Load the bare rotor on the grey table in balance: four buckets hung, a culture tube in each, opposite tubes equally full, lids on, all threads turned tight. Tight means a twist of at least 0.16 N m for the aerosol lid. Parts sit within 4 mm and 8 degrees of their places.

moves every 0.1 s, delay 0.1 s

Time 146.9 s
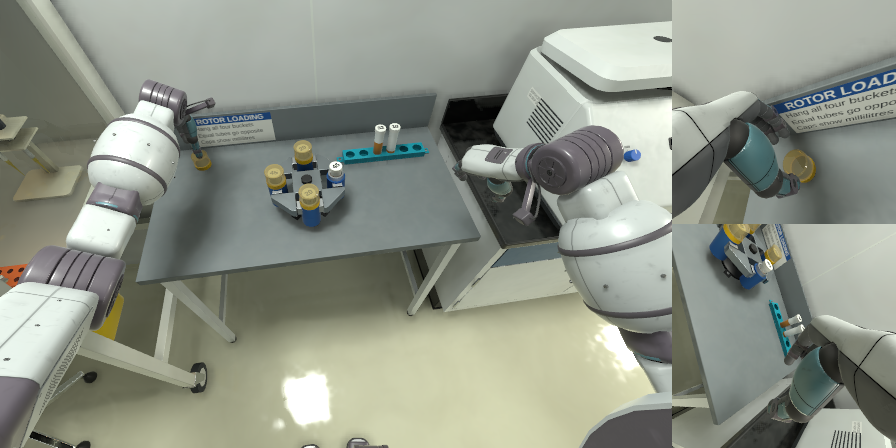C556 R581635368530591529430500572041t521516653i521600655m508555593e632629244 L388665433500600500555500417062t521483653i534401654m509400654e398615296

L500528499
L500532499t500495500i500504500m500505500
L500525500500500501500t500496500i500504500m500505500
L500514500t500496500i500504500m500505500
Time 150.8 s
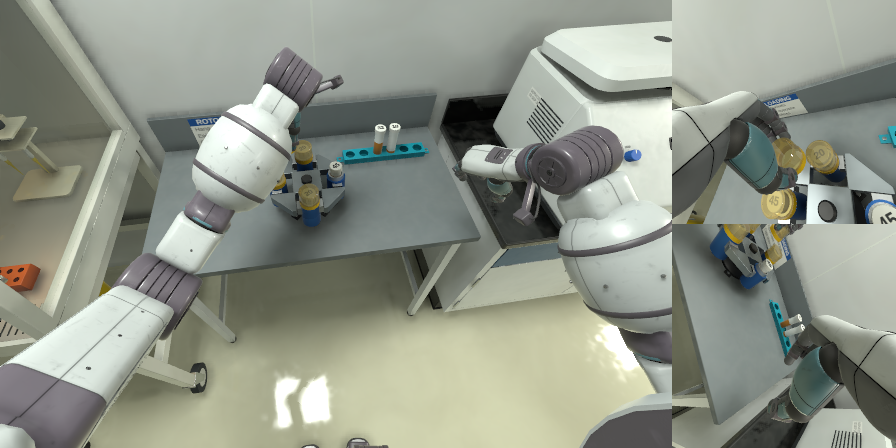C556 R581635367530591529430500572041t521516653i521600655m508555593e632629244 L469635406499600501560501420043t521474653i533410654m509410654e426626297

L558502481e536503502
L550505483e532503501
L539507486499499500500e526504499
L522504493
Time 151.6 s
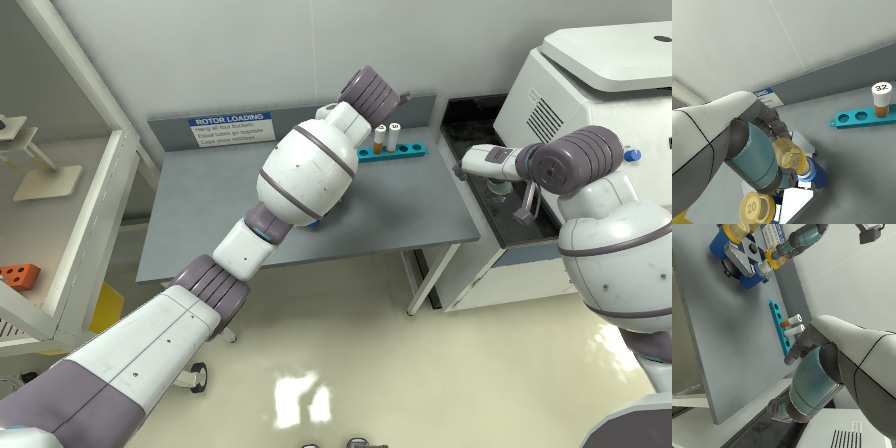C556 R581635368530591529430500572041t521516653i521600655m508555593e632629244 L499637396499600500561501421043t521474653i533410654m509410654e444628298

hold
L500503500
L500510500500500499500
L500517501
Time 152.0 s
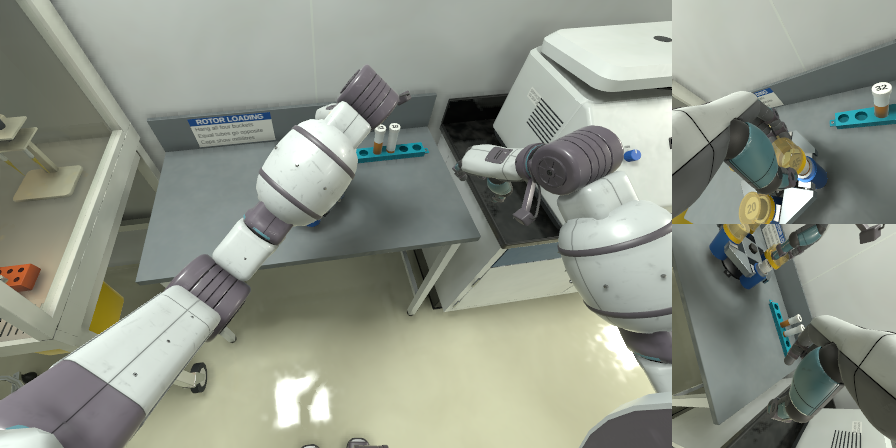C556 R581635368530591529430500572041t521516653i521600655m508555593e632629244 L499637396499600500561501421043t521474653i533410654m509410654e444629297

L500522501
L500522500
L500520499
L500514500500508500500
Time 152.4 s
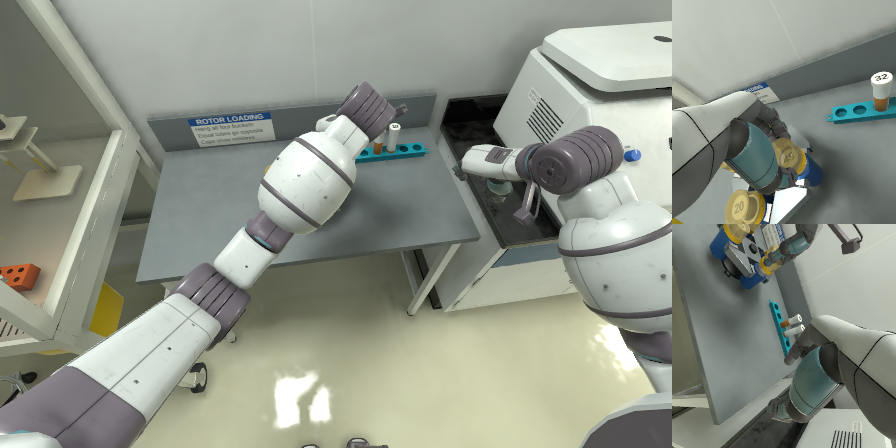C556 R581635368530591529430500572041t521516653i521600655m508555593e632629244 L499647396500600500561500421043t521474653i533410654m509410654e444632293

L499508500500522500500e472502495
L498504500500536500500e456499495
L498504501499547500500e447495495
L499504501499553500500e444490498
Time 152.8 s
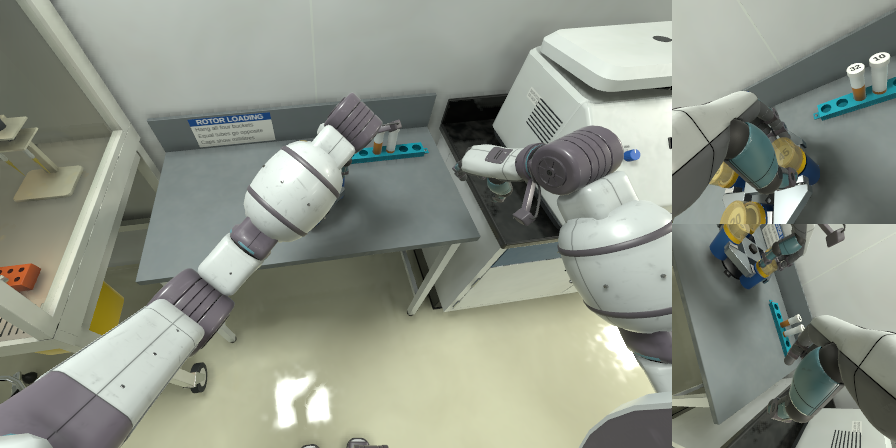C556 R581635368530591530430500572041t521516653i521600655m508555593e631629244 L499649397499600500536500407043t521474653i533410654m509410654e434632293

L499505501499554499500e447484501
L498505501499553499500
L499505501499552499500
L499505502499550499500
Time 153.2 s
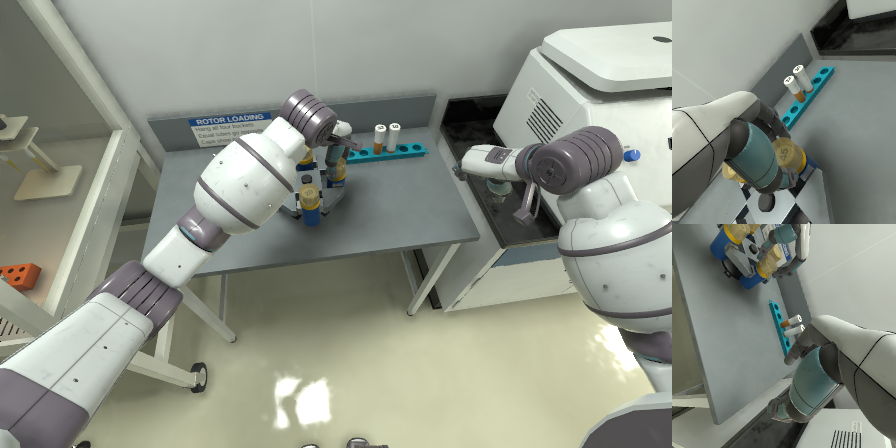C556 R581635368530591530430500572041t521516653i521600655m508555593e632629244 L499649397498600500461499408043t521474653i533410654m509411654e414625294

L499505502499548499500
L499505502499548499500
L500506502498548499500
L500506501498547500500t500488498i500505499
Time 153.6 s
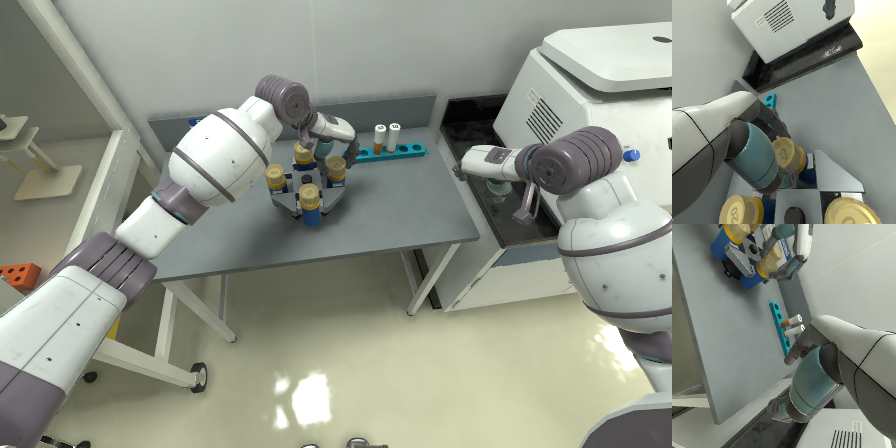C556 R581635368530591529430500572041t521516653i521600655m508555593e632629244 L499649397499600501410499456043t522474653i533410654m509411654e407614302

L501506501499544500500t500495499i500502500m500502500
L500505501499539500500t499500500i499500500m500499500
L500505501499527501500t500501500i500499500
Li500499500m500499500
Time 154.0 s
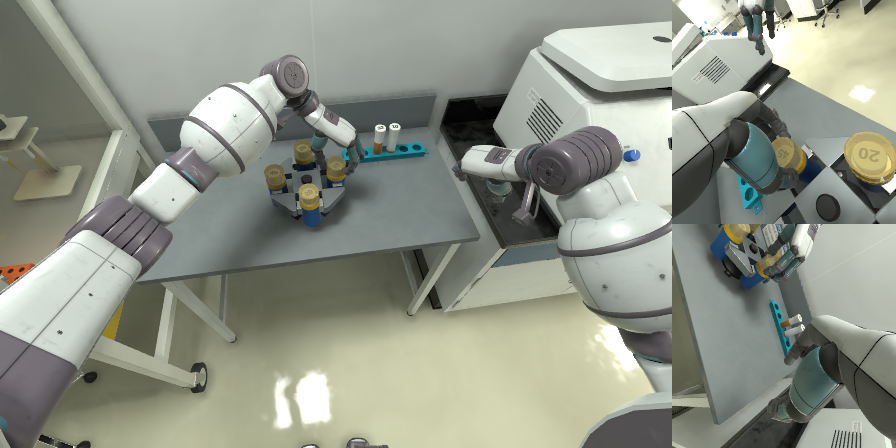C556 R581635368530591529430500572041t521516653i521600655m508555593e631629244 L499650397500600500403500523045t522475653i533409654m509410654e418603314

L500500500499492500500t500501500i500499500m500499500
L499499499500476500500t500502500i500498500m500498500
L499500498500463500500t500507500i500494500m500494500
L500499498501455499500t500510500i500492501m500491501e482534466
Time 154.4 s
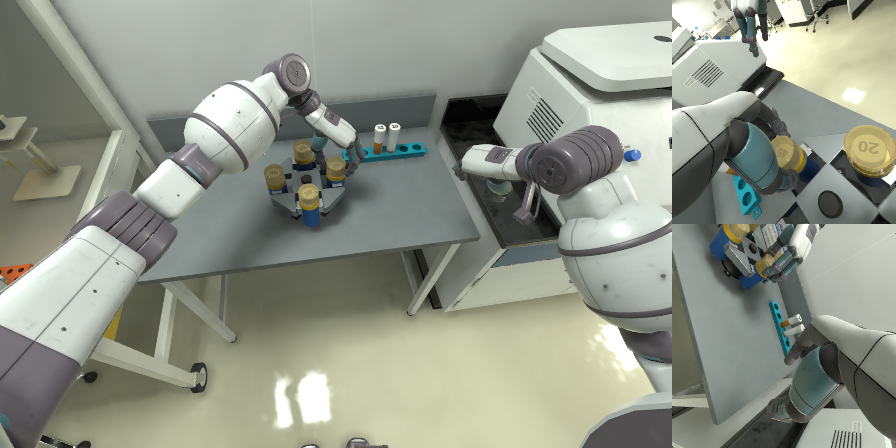C556 R581635368530591529430500572041t521516653i521600655m508555593e631629244 L499650397499600500401499512048t522477653i533407654m509409654e415605312

L500500498501452499500t500507500e490539463
L501500499501452499500t500503500i500498500
L501499500502452499500
L501499499502452499500
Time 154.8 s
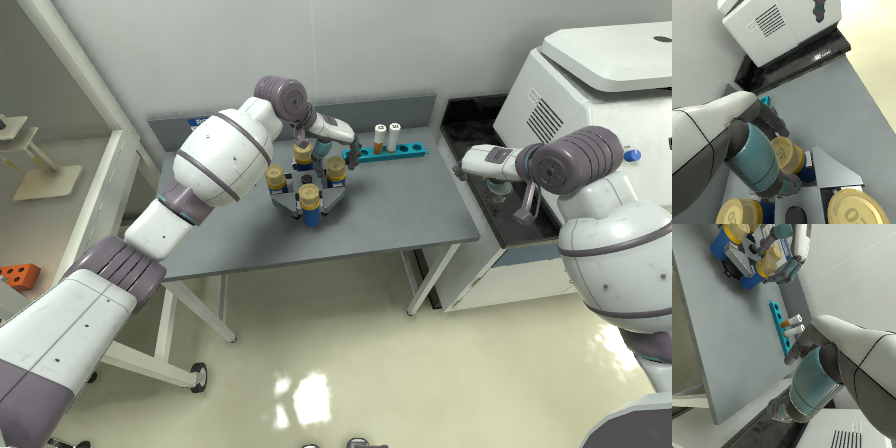C556 R581635368530591529430500572041t521516653i521600655m508555593e632629244 L499650397499600498415499447064t522485653i533400655m509400655e410618299

L501500499502451500500t500499500
L501499500501452500500
L502499500501453500500t500499500m500501500
L502499500501452501500t500496500i501504500m500504500e539513498
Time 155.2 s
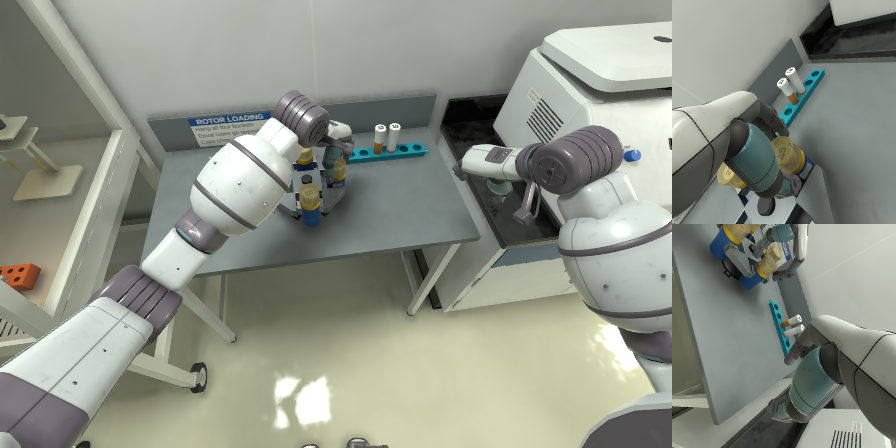C556 R581635368530591529430500572041t521516653i521600655m508555593e632629244 L499650397501600499469499405063t522484653i533400654m509400655e418629291

L501500500501449501500t500495500i501505500m500505500
L500499500501451501500t500495500i500505500m500505500
L502499499501458502500t500496500i500505500m500505500e547500507
L502499500501472502500t500496500i500505500m500505500
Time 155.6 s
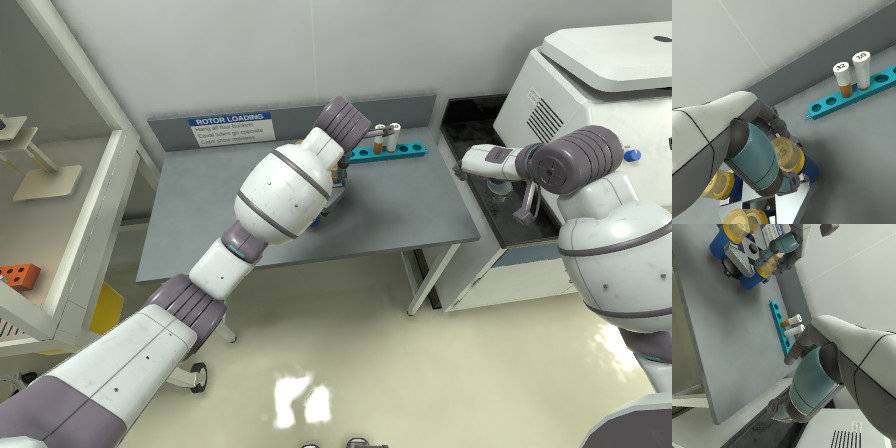C556 R581635368530591529430500572041t521516653i521600655m508555593e632629244 L499650396502600499539499408054t522480653i534405654m509405655e437634291

L501500500500487502500t499496500i500505500m500505500
L499500500t499496500i500505500m500500499
Lt500496500i500499500m500499500
Lt500498500i500501500m500502500
